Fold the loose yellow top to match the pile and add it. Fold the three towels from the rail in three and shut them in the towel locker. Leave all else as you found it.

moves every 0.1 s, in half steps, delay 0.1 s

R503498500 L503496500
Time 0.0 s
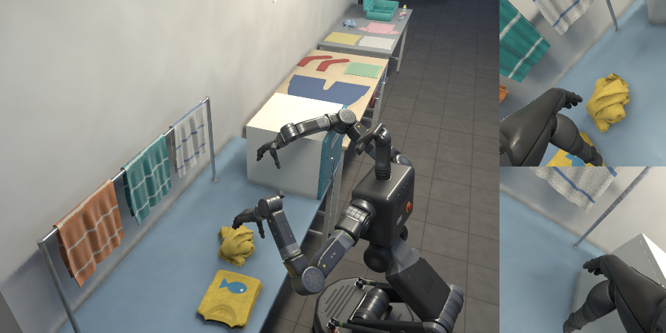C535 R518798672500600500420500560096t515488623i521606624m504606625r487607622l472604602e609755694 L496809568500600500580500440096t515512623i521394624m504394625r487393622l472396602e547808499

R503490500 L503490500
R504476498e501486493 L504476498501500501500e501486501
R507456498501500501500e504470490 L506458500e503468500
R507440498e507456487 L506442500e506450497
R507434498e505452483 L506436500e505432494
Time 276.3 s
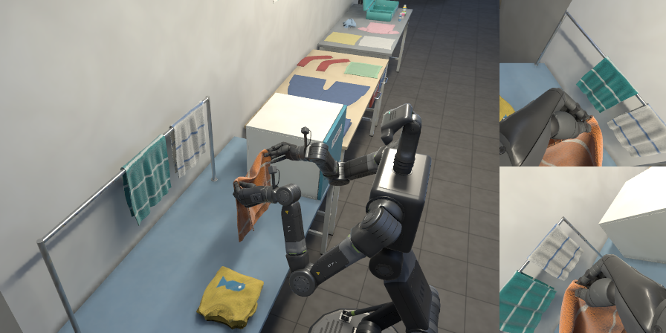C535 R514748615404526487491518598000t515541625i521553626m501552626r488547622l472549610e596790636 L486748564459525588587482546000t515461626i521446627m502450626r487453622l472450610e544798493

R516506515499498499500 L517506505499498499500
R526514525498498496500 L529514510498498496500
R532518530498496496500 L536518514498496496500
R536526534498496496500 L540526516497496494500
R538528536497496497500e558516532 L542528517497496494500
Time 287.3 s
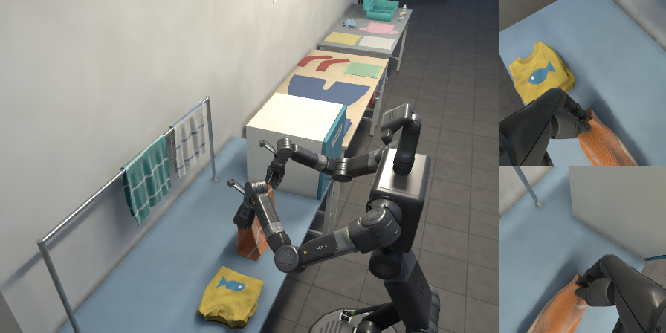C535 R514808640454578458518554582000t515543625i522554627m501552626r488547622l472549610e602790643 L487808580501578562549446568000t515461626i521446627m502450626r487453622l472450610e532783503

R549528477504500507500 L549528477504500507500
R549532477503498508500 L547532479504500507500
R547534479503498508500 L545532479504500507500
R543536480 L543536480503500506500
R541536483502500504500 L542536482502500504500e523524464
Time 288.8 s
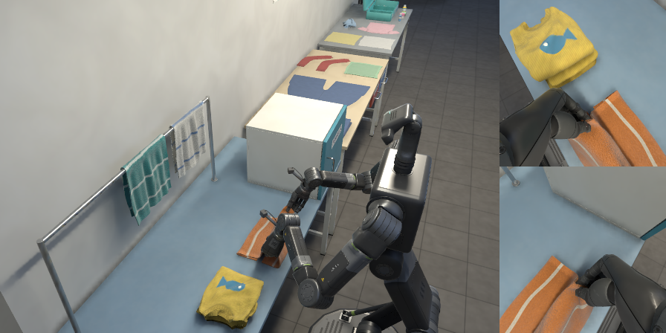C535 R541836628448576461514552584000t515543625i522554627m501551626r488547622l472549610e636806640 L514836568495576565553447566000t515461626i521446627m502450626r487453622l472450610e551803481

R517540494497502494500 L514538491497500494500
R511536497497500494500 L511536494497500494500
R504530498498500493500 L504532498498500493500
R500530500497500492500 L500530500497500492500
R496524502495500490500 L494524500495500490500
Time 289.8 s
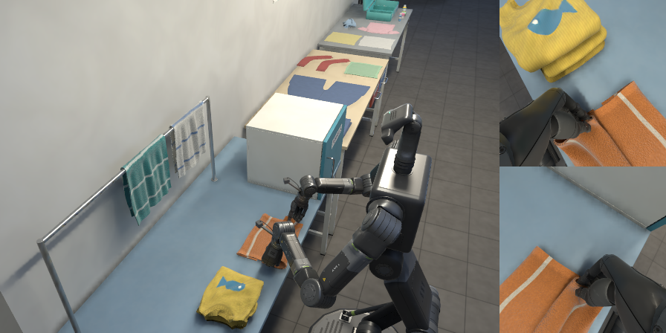C535 R542851628457579457520555581000t515543625i522554627m501552626r488547622l472549610e636808637 L515850568504579561547445569000t515461626i521446627m502450626r487453622l472450610e554805483

R489504506 L489504503499500499500
R492502503500500497500 L492500503499500499500
R496500502 L496498502
hold
hold
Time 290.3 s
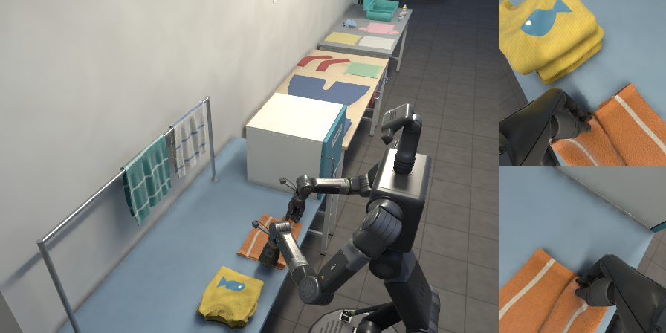C535 R539852629459580456521555581000t515543625i522554627m501552626r488547622l472549610e632808637 L512851569505580560546444569000t514461626i521446627m502450626r487453622l472450610e552804485

hold
R503496500
R506496500 L504498498 B501501500
R510498501 L508498500 B503502500
R514498502 L513500501 B505504499
R516500504 L517500502 B507505499
R520500505e520496514 L520500502 B508506499
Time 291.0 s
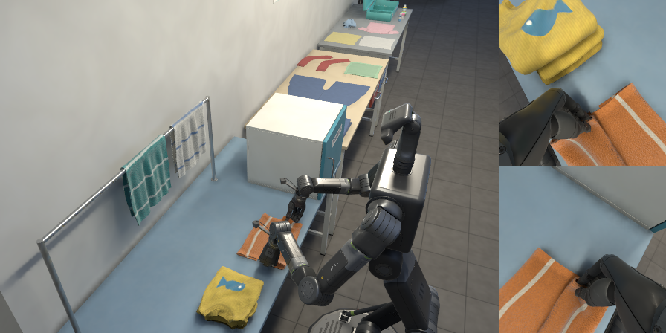C535 R540852629459580456521555581000t515543625i522554627m501552626r488547622l472549610e632808637 L512851569505580560546445569000t514461626i521446627m502450626r487453622l472450610e552805485

R521498504 L523498502 B509506500
R526498505 L527498503 B510507499
R531498505 L531498505 B511508499
R533498506 L534500505 B512509499
R533498506 L534498505 B513510499
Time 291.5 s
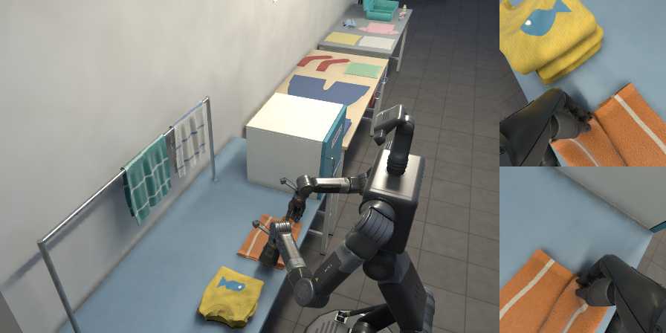C535 R540852629459580457521555581000t515543625i522554627m501552626r488547622l472549610e632807638 L512851569505580560546445569000t514461626i521446627m502450626r487453622l472450610e547807484

R536498506 L534500505 B513510499
R534498505 L534500505 B513510499
R536498506 L537498504e510506501 B513510499
R536498506500498500500 L537498504e509504503 B514510499
R534500507 L536498506 B513509499
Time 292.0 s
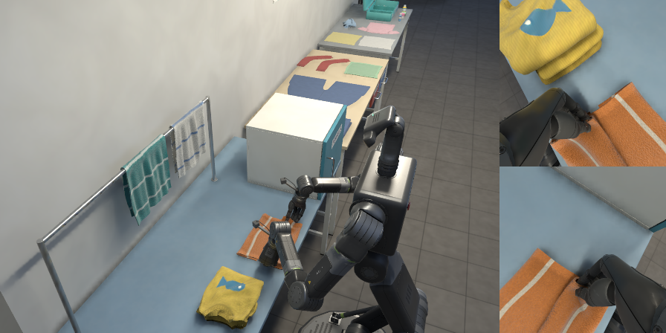C535 R540852629458580457522555581000t515543625i522554627m501552626r488547622l472549610e633806638 L513851569505580560547445569000t514461626i521446627m502450626r487453622l472450610e543808483

R533500506 L533500506 B512509499
R531498508 L533498506500498500500 B512509499
R530496503 L528498502 B511508499
R524498503 L526498502 B510507499
R523500505 L523498502 B508506499
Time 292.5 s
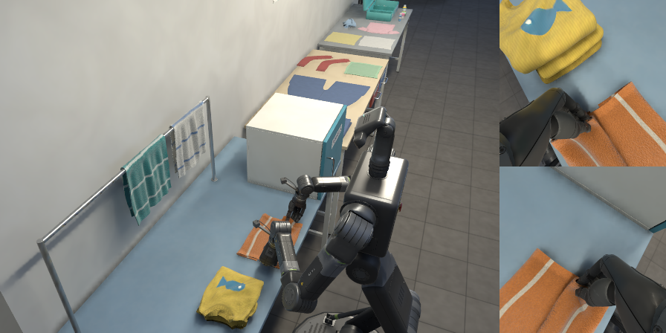C535 R540852629459580456521555581000t515543625i522554627m501552626r488547622l472549610e633803638 L513851569505580560546445569000t514461626i521446627m502450626r487453622l472450610e537810482

R520500505 L520498502 B507506499
R517498502 L516498501 B506505499
R511496500 L513498501 B504503500
R507498498 B503501500
hold
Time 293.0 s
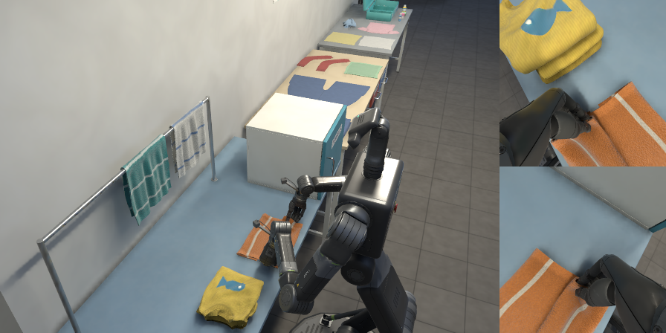C535 R540852629458580457521555581000t515543625i522554627m501552626r488547622l472549610e633802638 L513851569505580560546445569000t514461626i521446627m502450626r487453622l472450610e535811482

hold
hold
R500498500 L500500497
hold
hold
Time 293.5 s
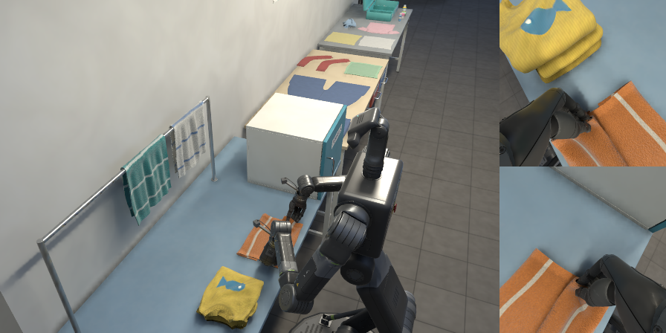C535 R541852630458580457521555581000t515543625i522554627m501552626r488547622l472549610e633802638 L513851570505580560546445569000t514461626i521446627m502450626r487453622l472450610e535811482

hold
R496490499 L496490499
R492480500 L492480500
R483466501500500503500 L484466502501500501500
R477458504 L480460503
R473448505502500504500 L475452506502500504500
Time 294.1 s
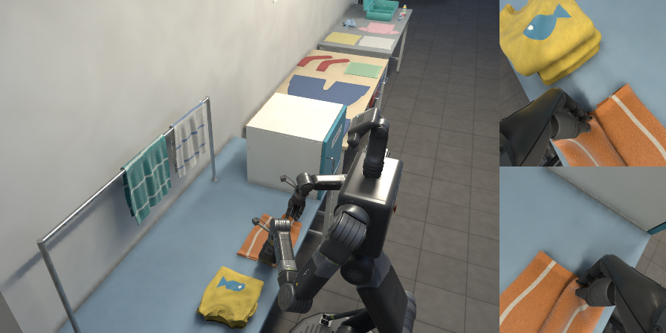C535 R539848630458580457521555581000t515543625i522554627m501552626r488547622l472549610e632802638 L511847570505579561547445569000t514461626i521446627m502450626r487453622l472450610e534811483

R471444508 L471448508
R469446509500500503500 L469444509
R466446510 L468446511501500501500e468482519
R465444511 L465444514
R464442515500500497500 L462444514499500499500
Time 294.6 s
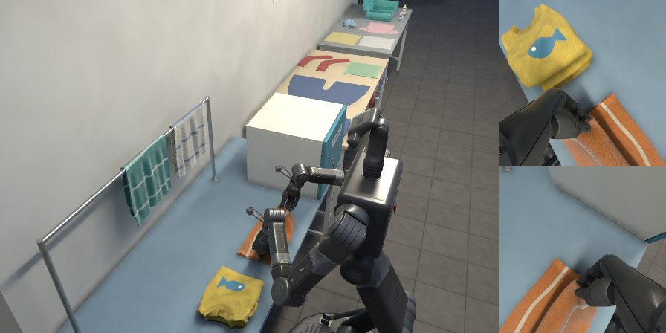C535 R531835632456579457520555581000t515543625i522554627m501552626r488547622l472549610e625801641 L504835572503579561548445568000t514461626i521446627m502450626r487453622l472450610e529808487

R462444517 L461444515498500496500
R459446517 L461448515498500496500
R458456515499500499500 L459456517
R455464518498500496500e444482513 L457464517500500497500e468472528
R452474518 L451472520500500497500e461464524
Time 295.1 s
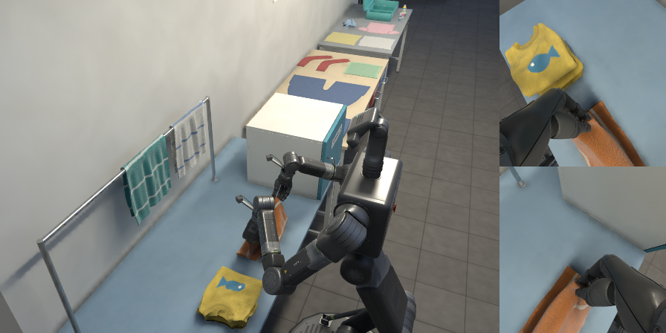C535 R522823636458579456521556580000t515543625i522554627m501552626r488547622l472549610e612799643 L495823577505579561547445569000t514461626i521446627m502450626r487453622l472450610e521803495

R450478521500500497500 L450480521e457458520
R447484521499500499500 L446484523499500499500e457456520
R443486526499500499500 L443486523499500499500e455450518
R441488524 L441486524500500497500e461452524
R440488526500500497500 L441490524500500497500e465452522
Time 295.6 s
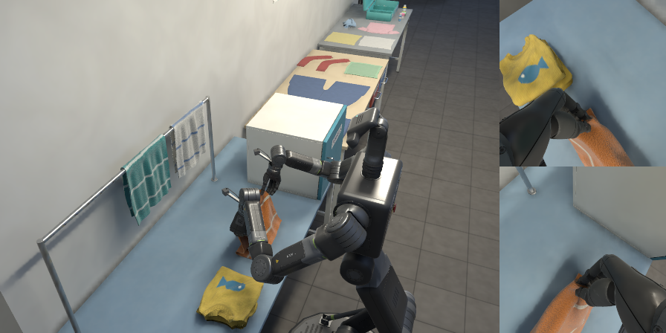C535 R507819643460580455522556580000t515543625i522554627m501552626r488547622l472549610e595794645 L480819583507580560545444570000t514461626i521446627m502450626r487453622l472450610e510790501

R441490524 L441492524e463446522
R441492524500500497500 L441494524499500499500e463440522
R444498524 L441496522e471448528
R444500524 L443500523499500499500
R446504523499502499500 L446504523500500497500
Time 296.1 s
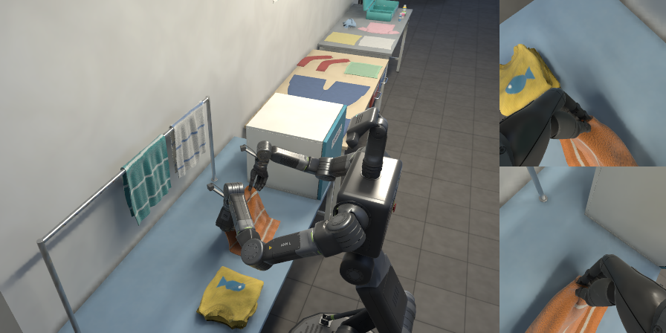C535 R495819649462580454523556579000t515543625i522554627m501552626r488547622l472549610e584789644 L467819589508580559544444570000t514461626i521446627m502450626r487453622l472450610e503780505

R446508523 L444506524
R444512524500500497500 L446512523
R446514523 L446516523499500499500
R450514521501500499500 L450516521
R455516518 L455514518
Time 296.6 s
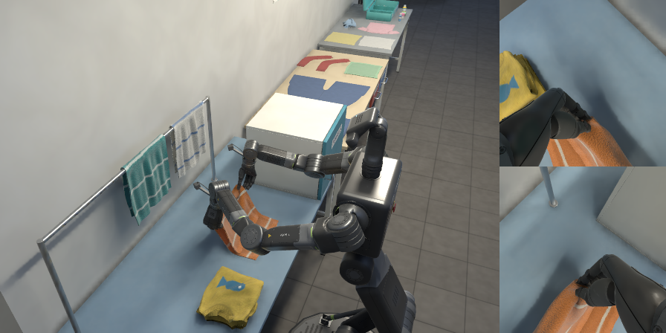C535 R480822655463581453524556579000t515543625i522554627m501552626r488547622l472549610e568780639 L453822596511581558543444570000t514461626i521446627m502450626r487453622l472450610e503771520

R464514515500502500500 L466514512500500500500
R475508509 L476510508
R487502505 L487504502
R497498500501500499500
L500496497
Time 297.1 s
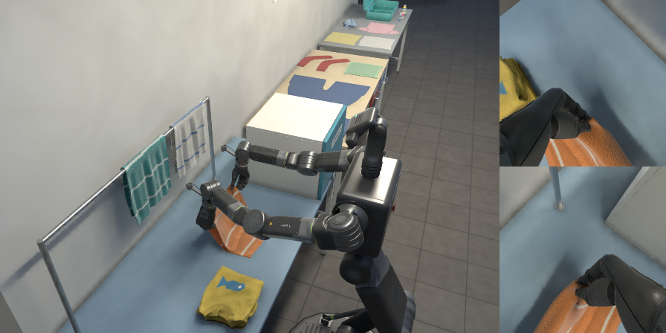C535 R474825658463581453524557579000t515543625i522554627m501552626r488547622l472549610e562775636 L447825598511581558543443570000t514461626i521446627m502450626r487453622l472450610e505766528

R503496497
hold
hold
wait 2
L505496494
hold
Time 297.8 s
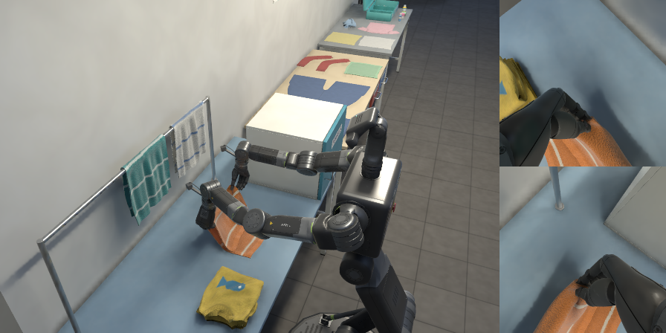C535 R474825658464581454525556579000t515543625i522554627m501552626r488547622l472549610e562775636 L447825599511581558543444570000t514461626i521446627m502450626r487453622l472450610e505765528

hold
hold
hold
R510494495 L508494494e494500489
R520492491500500503500 L518492490e491510472
R532490483 L531490482501498501500
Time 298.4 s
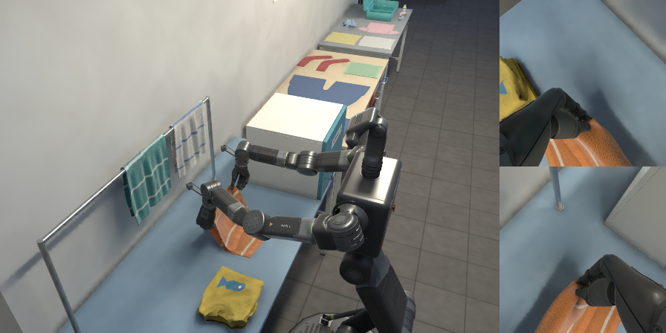C535 R474825658464581454525556579000t515543625i522554627m501552626r488547622l472549610e562775636 L448825598511581558543444570000t514461626i521446627m502450626r487453622l472450610e505766527

R542488479502500504500 L540490478502498504500
R550490476502500504500 L547492473502500504500
R554496474502500507500 L553496473503500506500
R556502473502500507500e564538516 L556502473503500506500
R556508473502500507500 L556508473503500506500
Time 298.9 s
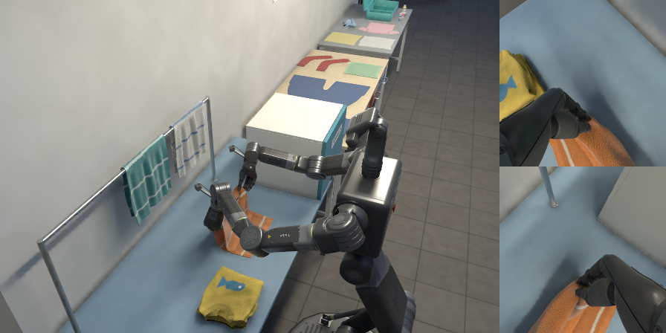C535 R485823653460580455522556580000t515543625i522554627m501552626r488547622l472549610e577787641 L458823593507580560545444570000t514461626i521446627m502450626r487453622l472450610e503777511

R556512473504500507500 L556512473503500506500
R554516474503500508500 L554516474504500507500
R553520476505500510500 L553520473505500510500e510532452
R550522476505500510500 L549522474506500511500
R546526477506500511500 L546526477506500511500
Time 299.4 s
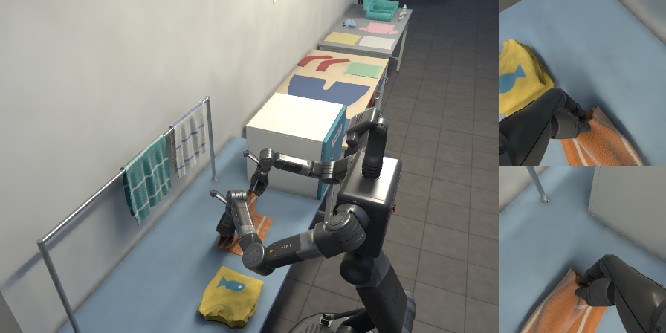C535 R496827648455578457519555581000t515543625i522554627m501552626r488547622l472549610e591794642 L469827588502579562548445568000t515461626i521446627m502450626r487453622l472450610e505784501

R539524482505500513500 L542526482506502511500
R531522485503500508500 L532522486505502510500
R522516488503500506500 L522516488
R512510493 L512510493
L504502496501500501500
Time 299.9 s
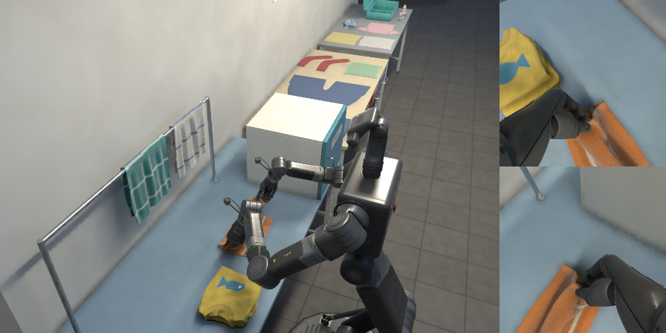C535 R505833644448576460514553583000t515543625i522554627m501551626r488547622l472549610e604800641 L478833584496576565553447566000t515461626i521446627m502450626r487453622l472450610e508790493

R501498499
hold
hold
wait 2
L499500499
hold
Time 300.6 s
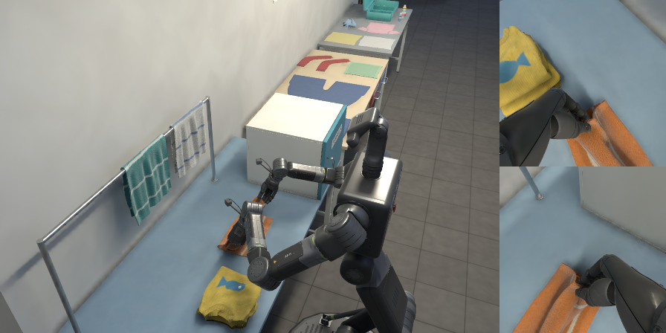C535 R505833644448576460514553583000t515543625i522554627m501551626r488547622l472549610e604800641 L478833584496576565553447566000t515461626i521446627m502450626r487453622l472450610e508790493

hold
hold
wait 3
R506502497502500504500 L507502496500500503500
R511510494503500506500 L511508494502500504500
R517518491503500508500 L518518490503500508500
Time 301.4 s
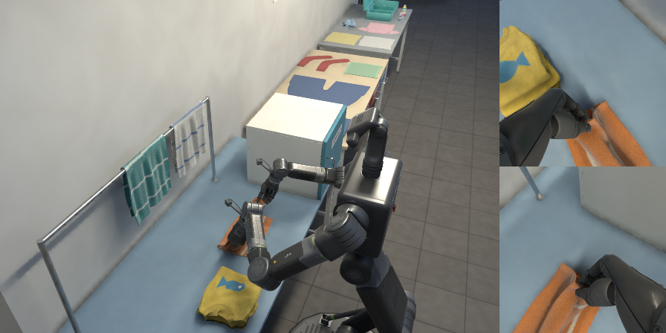C535 R506834644447575460514553584000t515543625i522554627m501551626r488547622l472549610e605800641 L479834584495576565554447566000t515461626i521446627m502450626r487453622l472450610e509791493

R521522489505500510500 L521524489505500510500
R522530488505500513500 L524532487505500513500e515518478
R521534489506500514500e546510491 L522534488506500514500
R520536491507500512500e544510492 L522536488506500514500e528528479
R517534491506500511500e536508490 L518534490506500511500e538536483
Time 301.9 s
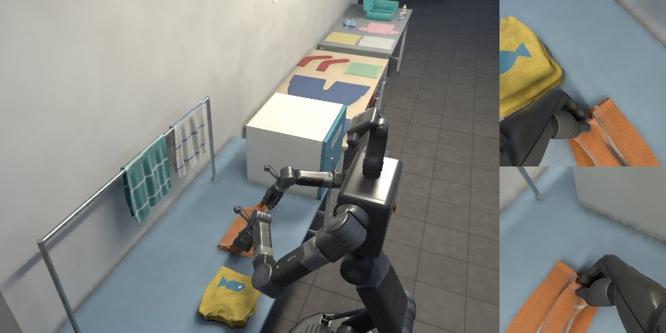C535 R510841642440571464508550586000t515543625i522553627m501551625r488547622l472549610e616803639 L484841582488572568559450563000t515461626i521446627m502450626r487453622l472450610e513796488

R514528491505500510500 L514530491505500510500e538536489
R510520495503500508500 L508518494504500507500e529526492
R506510497 L506510497
L501502499
hold
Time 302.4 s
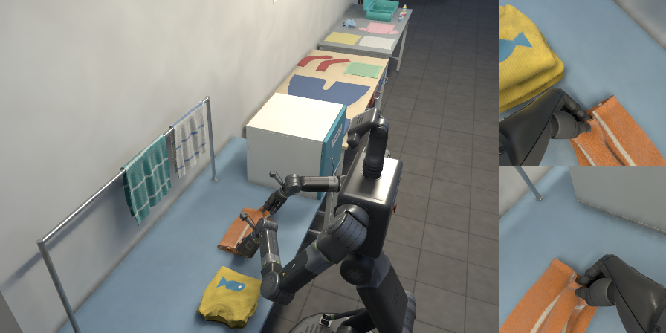C535 R512846641436569465505549587000t515543625i522553627m501551625r488547622l472549610e620804637 L486846581484569570561451562000t515461626i521446627m502450626r487453622l472450610e519801486

hold
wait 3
R499498499
hold
hold
hold
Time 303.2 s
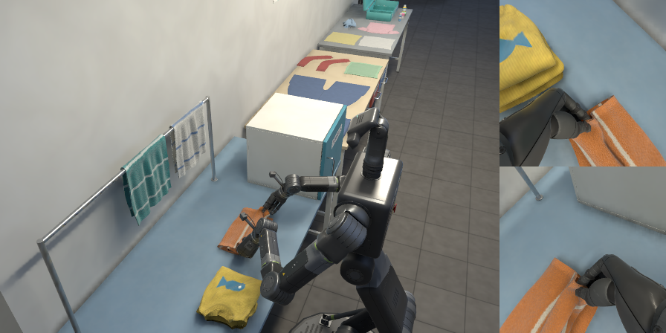C535 R512846641436569465505549587000t515543625i522553627m501551625r488547622l472549610e620805637 L485846581484570570561451562000t515461626i521446627m502450626r487453622l472450610e519801486

R506502497500500497500 L504504496499500499500
R511506494500500494500 L510508493497500497500
R515508492498500493500 L514512491497500494500
R515508492498500493500 L515510492497500494500
R515508492498502493500 L512510493497500494500
R515508492498502493500 L512510493497500494500
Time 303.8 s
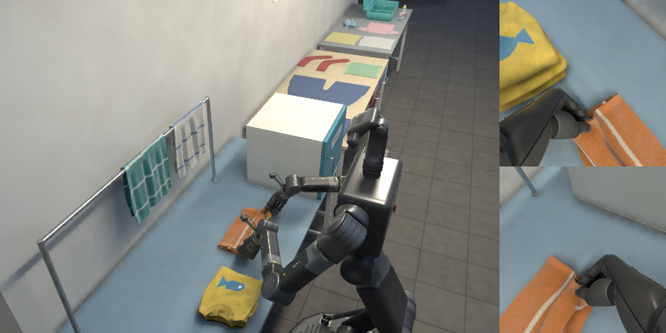C535 R514848640439571464507550587000t515543625i522553627m501551625r488547622l472549610e621805637 L488848580486571569560451563000t515461626i521446627m502450626r487453622l472450610e520802486

R510506495498500496500 L508506494
hold
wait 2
Rm504487493
Rt504533482i497479490m503492495r500503500l499503500 Lt505461481i498521491m502507495r500496500l500497500
Rt501509495i499496497m502501499r499509500l499508500 Lt502487493i499505496m501496498r500492500l499492500
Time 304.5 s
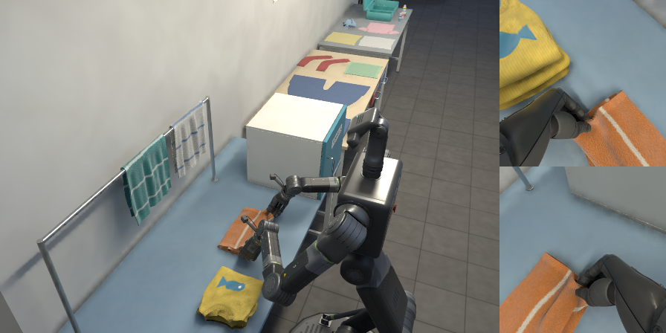C535 R516850639441573464509550586000t515543625i522553627m501551625r488547622l472549610e621805637 L489850579488573568559450564000t515461626i521446627m502450626r487453622l472450610e521802486

Rt500491500i499508499m503509500r500511500l500512500 Lt501505498i500493499m502489500r500489500l499487501
Rt499487500i498511500m502511500r500513500l500510500 Lt501509498i500491499m502489500l500491500
Rt500486501i499507499m502510500r500508500 Lt501509499i500491499m502491500r500491500l500494499
Rt500493500i499503499m501504500r500504500l501505500 Lt500506500i500496500m500497500l501496499
Rt500499500i500499499 Lt500501500
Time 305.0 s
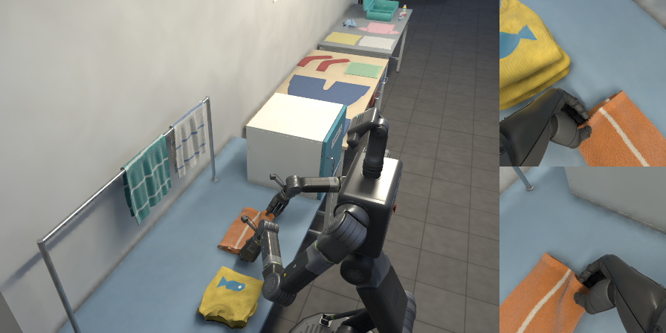C535 R516850639441573464509550586016t515532624i521564626m504562625r487562622l472562610e621805637 L489850579488573568559450564015t515468624i521437625m504437625r487441622l472438610e521802486

Rm499499500 Li500501500
Lt500499501m500501500
Rt500501500 Li500501500
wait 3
R504496501 L500498494
R507496504 L500496489
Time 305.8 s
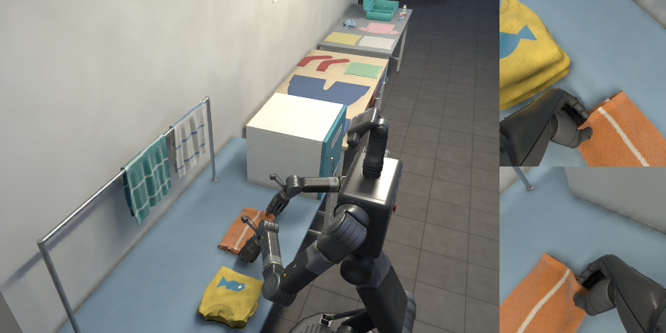C535 R516850639441573464509550586017t515531624i521563625m504563625r487563622l473565610e621805637 L489850579488573568559450564016t515469625i521438625m504438625r487437622l472435609e521802486

R512492511 L498492482501500499500
R515486514497500500500 L499488477
R519478515 L498482473500500497500
R519472515497500497500 L501474473
R520464514498500496500 L501462473498500496500e485486478
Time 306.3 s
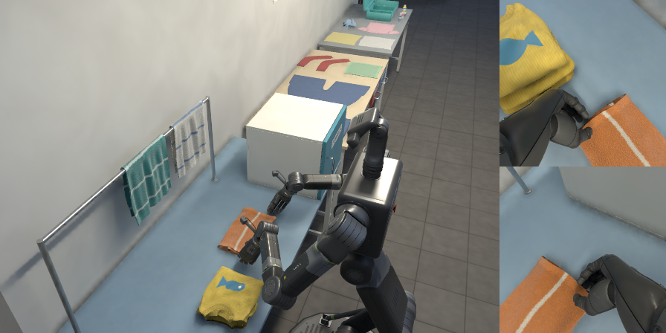C535 R520846643442572463509551585017t515531624i521563625m504563625r487563622l473565610e625802640 L489847574489573568558449564016t515469625i521438625m504438625r487437622l472435609e520802481

R520452511498500493500 L505452474498500496500e482482481
R521442504 L511442480498500496500
R521432498 L515434484
R522430491e513476524 L518430487
R522428491 L521428487
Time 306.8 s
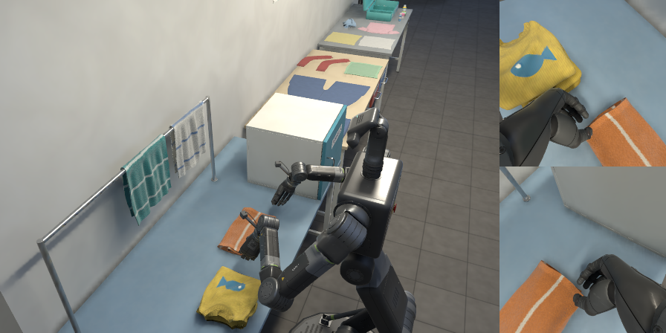C535 R525834644444574462511552585017t515531624i521563625m504563625r487563622l473565610e626799644 L491835570491574567557448564016t515469625i521438625m504438625r487437622l472435609e517799477

R520438491 L521438489
R515450492 L515452492
R508472494 L507472496
hold
hold
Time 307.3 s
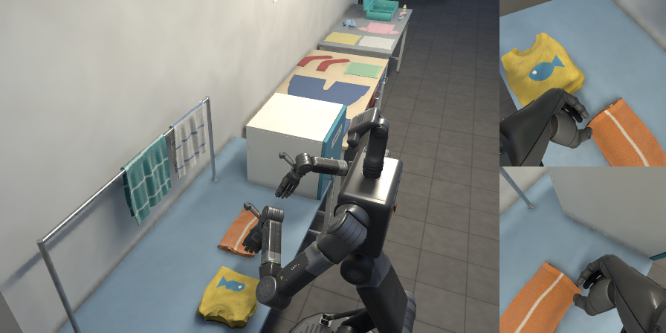C535 R528823642444574462511552585017t515531624i521563625m504563625r487563622l473565610e628794648 L495823568491574567557449564016t515469625i521438625m504438625r487437622l472435609e515797478

hold
hold
hold
L501500499
hold
L500500500
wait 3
B497500500
B488499500
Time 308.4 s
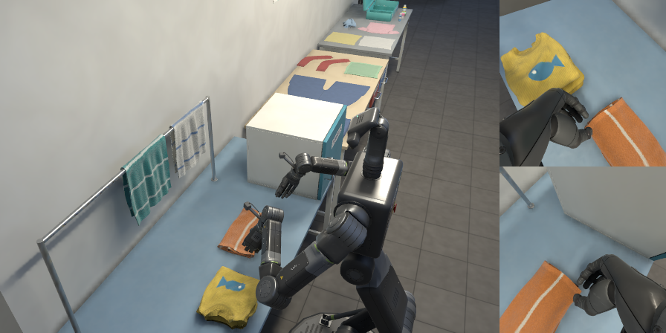C535 R528823642444574462511552585017t515531624i521563625m504563625r487563622l473565610e628794648 L495823568491574567557448564016t515469625i521438625m504438625r487437622l472435609e515797478

B476497501
B463496501
B452495501
B444494501
B441494501
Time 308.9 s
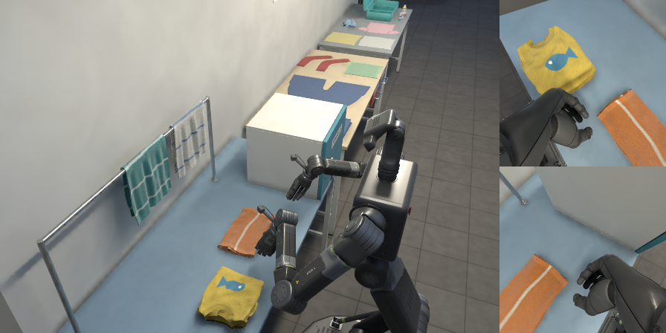C535 R548823635444574462511552585017t515531624i521563625m504563625r487563622l473565610e648794641 L514823561491574567556448564016t515469625i521438625m504438625r487437622l472435609e535797471

B439494501
B443494501
L496500499 B447494501
B456495501
B465497501
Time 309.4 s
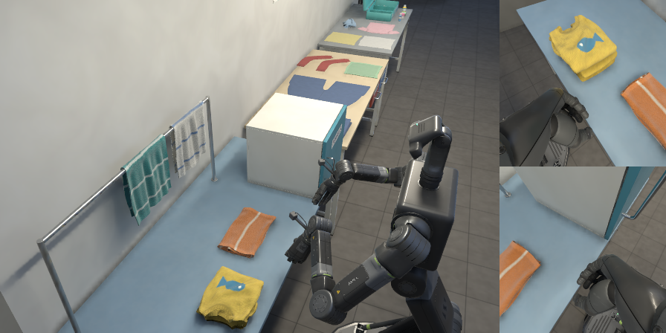C535 R575823626444574462510552585017t515531624i521563625m504563625r487563622l473565610e674794632 L542823551490573567556449565016t515469625i521438625m504438625r487437622l472435609e562797462

R494500500500500500500 B478498501
B491499500
B499495494
B502489483
B502480469
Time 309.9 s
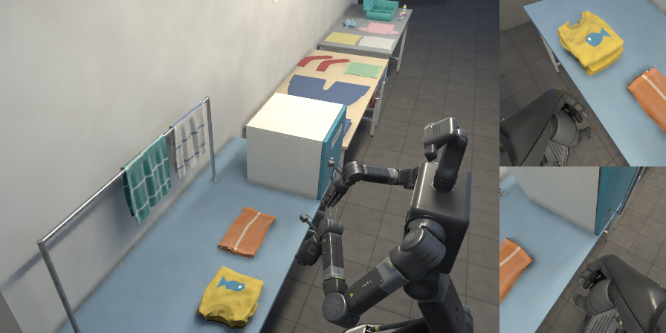C535 R581823627443574463512551585017t515531624i521563625m504563625r487563622l473565610e682795632 L547824553492573567557448564016t515469625i521438625m504438625r487437622l472435609e567797463

B502473457
B502465446
B502459438
B502454430
B502451424
